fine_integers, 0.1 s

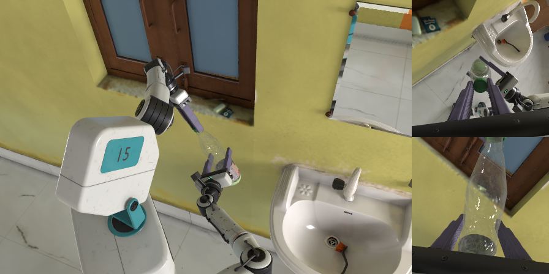R 452 309 1020, 53 83 -17, 79 -41 47, 70. L 385 350 1169, 33 -37 -87, 21 -87 45, 31. Camera 132 -557 2195, 20 62 -76, 92 -38 -7
45161,30854,102018,-16030,-14858,-17768,6994,38511,35043,116926,26520,3988,3891,3105

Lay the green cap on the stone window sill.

45149,30816,102075,-16029,-14845,-17786,6663,38434,35166,117126,24998,8812,2791,2626
